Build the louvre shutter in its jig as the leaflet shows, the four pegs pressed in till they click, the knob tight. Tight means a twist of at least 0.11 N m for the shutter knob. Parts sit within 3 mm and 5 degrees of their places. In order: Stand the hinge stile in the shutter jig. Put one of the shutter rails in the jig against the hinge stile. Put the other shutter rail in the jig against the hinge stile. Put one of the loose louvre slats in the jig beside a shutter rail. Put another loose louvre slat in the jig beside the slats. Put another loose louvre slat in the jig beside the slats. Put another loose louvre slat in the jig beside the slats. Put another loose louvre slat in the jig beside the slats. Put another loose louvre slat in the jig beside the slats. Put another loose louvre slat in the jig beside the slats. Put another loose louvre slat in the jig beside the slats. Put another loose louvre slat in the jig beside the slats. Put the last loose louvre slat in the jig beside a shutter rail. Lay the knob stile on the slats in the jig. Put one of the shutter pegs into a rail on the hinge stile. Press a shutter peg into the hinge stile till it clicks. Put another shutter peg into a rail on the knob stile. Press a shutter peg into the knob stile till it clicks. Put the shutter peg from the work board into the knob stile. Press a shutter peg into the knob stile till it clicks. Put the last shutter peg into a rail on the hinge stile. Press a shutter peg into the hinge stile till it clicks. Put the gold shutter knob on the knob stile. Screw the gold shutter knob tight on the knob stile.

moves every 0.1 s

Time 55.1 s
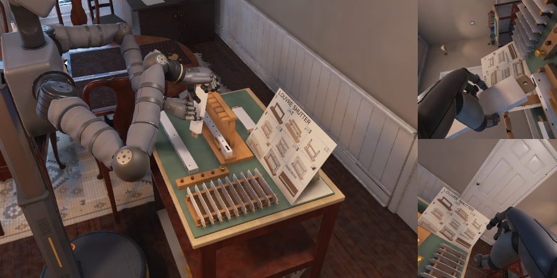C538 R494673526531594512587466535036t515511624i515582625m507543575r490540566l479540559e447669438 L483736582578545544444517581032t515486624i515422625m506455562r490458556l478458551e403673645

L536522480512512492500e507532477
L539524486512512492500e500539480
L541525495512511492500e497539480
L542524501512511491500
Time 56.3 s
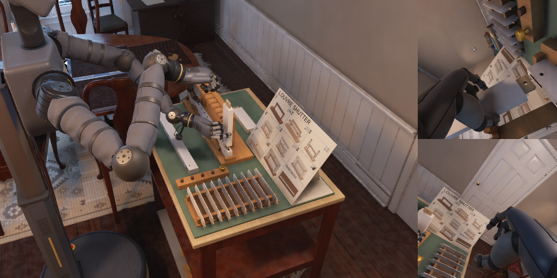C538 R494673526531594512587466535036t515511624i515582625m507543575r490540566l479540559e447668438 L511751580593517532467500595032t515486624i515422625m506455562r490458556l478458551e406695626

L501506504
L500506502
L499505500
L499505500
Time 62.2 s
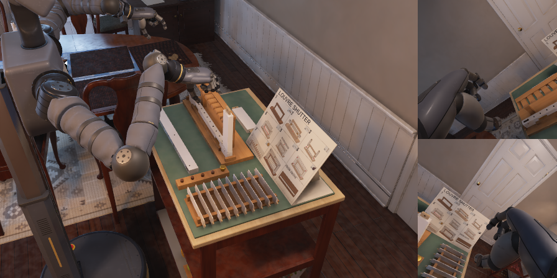C538 R494673526531594512587466536036t515511624i515582625m507543575r490540566l479540559e447668437 L437673653534592521415539464043t515493624i515414625m506457574r490460566l478461559e334656677

L486493511490491502500
L493498506493494502500
L498499502
hold
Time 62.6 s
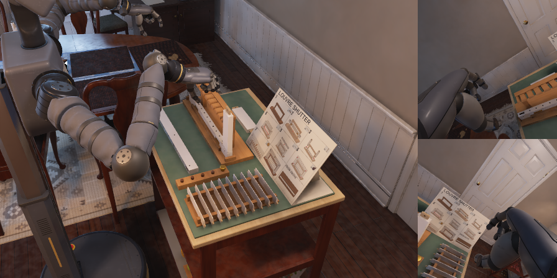C538 R494673526531594512587466535036t515511624i515582625m507543575r490540566l479540559e447668437 L434672655531594516417534455043t515493624i515414625m506457574r490460566l478461559e331656677

hold
hold
B500500502
B500500507
B500500515
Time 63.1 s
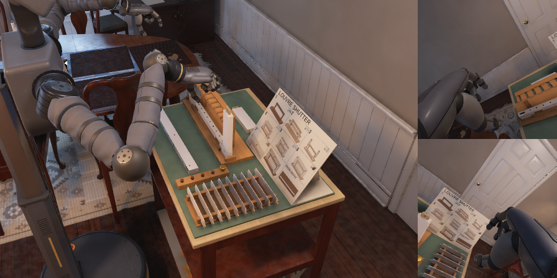C538 R494673527531594513587466536036t515511624i515582625m507543575r490540566l479540559e448668438 L433672655530594516418534455043t515493624i515414625m506457574r490460566l478461559e330656676

B500500524
L499500502 B500500533
R499500502 L498500502 B500500540
B500500547
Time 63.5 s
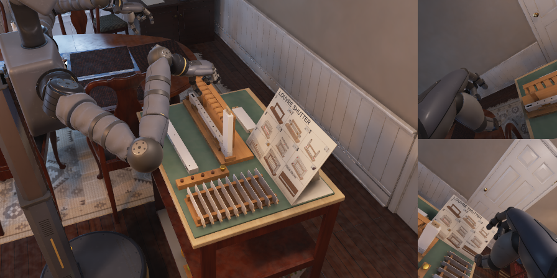C538 R495673541530594516583466544036t515511624i515582625m507543575r490540566l479540559e456668448 L422672663529594519422534448043t515493624i515414625m506457574r490460566l478461559e317656674

B500500553
R500499501 B500500559
L499500500 B500500565
B500500570
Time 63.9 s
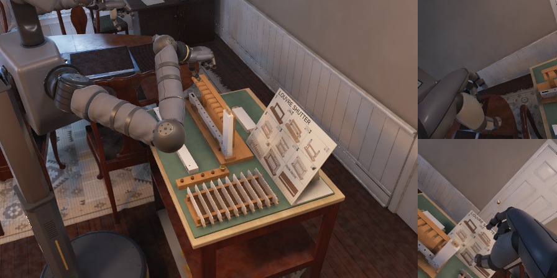C538 R492673567527594521574466558036t515511624i515582625m507543575r490540566l479540559e470668469 L398672674525594524432534435043t515493624i515414625m506457574r490460566l478461559e293656667

B500500574
B500500577
R499500500 B500500580
B500500582
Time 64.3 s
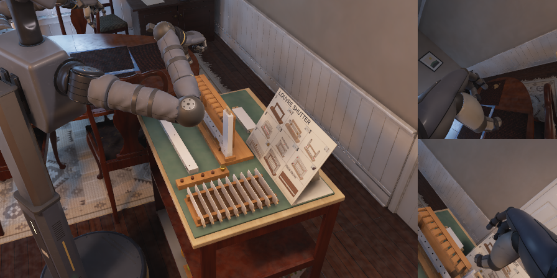C538 R480673600521594526559466573036t515511624i515582625m507543575r490540566l479540559e482668499 L365672682519594529449534421043t515493624i515414625m506457574r490460566l478461559e264656651

B500500583
L499500500 B500500583
B500500583
B500500582
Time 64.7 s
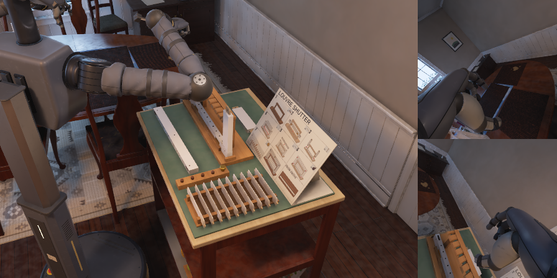C538 R460673631514594531539466586036t515511624i515582625m507543575r490540566l479540559e487668534 L328672683511594533470534411043t515493624i515414625m506457574r490460566l478461559e238656627

B500500579
B500500576
B500500573
B500500568
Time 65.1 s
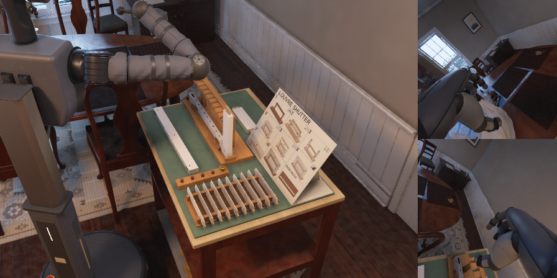C538 R435673655507594533518466592036t515511624i515582625m507543575r490540566l479540559e484668567 L294672674503594534492534406043t515493624i515414625m506457574r490460566l478461559e220656599

B500500562
L501499500 B500500557
R501500499 B500500551
B500500544
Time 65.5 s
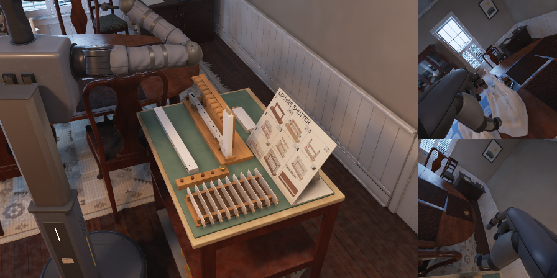C538 R413673668501594534502466594036t515511624i515582625m507543575r490540566l479540559e476668590 L271672663497594534508534406043t515493624i515414625m506457574r490460566l478461559e211656576

L501500500 B500500536
L502500500 B500500528
R502500500 B500500520
R502500500 B500500513
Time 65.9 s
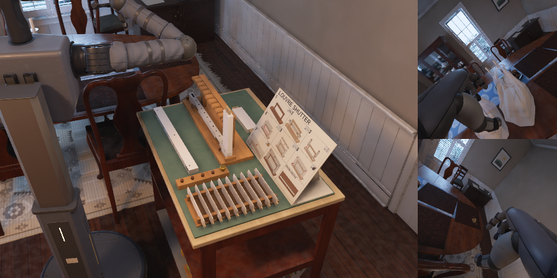C538 R401673674498594534493466594036t515511624i515582625m507543575r490540566l479540559e471668601 L260672656494594534516534408043t515493624i515414625m506457574r490460566l478461559e208656564

R502500499 B501500504
B510500492
L501500501 B524500477
B539499463
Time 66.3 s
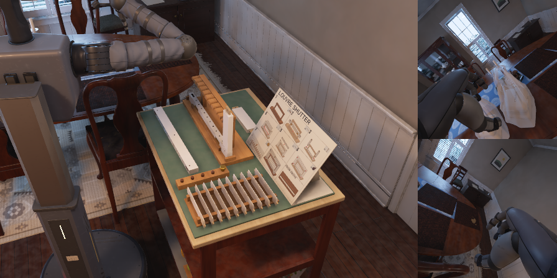C538 R404672675499594535495465594036t515511624i515582625m507543575r490540566l479540559e472668603 L262671660495594535515535408043t515493624i515414625m506457574r490460566l478461559e208656572

R502504509 L502504510 B549498453
B555497449
L503501505 B554498452
B548498458
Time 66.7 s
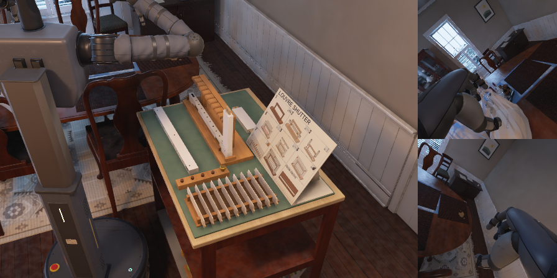C538 R422673691503594533509467594036t515511624i515582625m507543575r490540566l479540559e479668606 L280673697500594534501534406043t515493624i515414625m506457574r490460566l478461559e213656614

R500497494 L500497493501500500500 B536499467
L498497492 B521499480
R497497494501500500500
R496497495 L496497494
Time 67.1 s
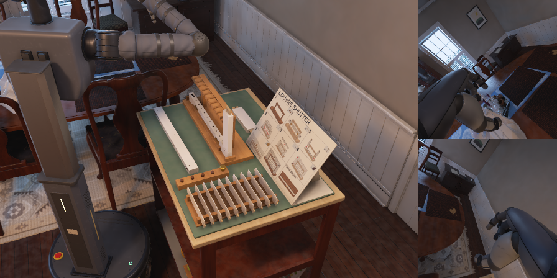C538 R432673696505594533515467593036t515511624i515582625m507543575r490540566l479540559e482668608 L291673711502594534495534406043t515493624i515414625m506457574r490460566l478461559e218656633

hold
hold
hold
hold
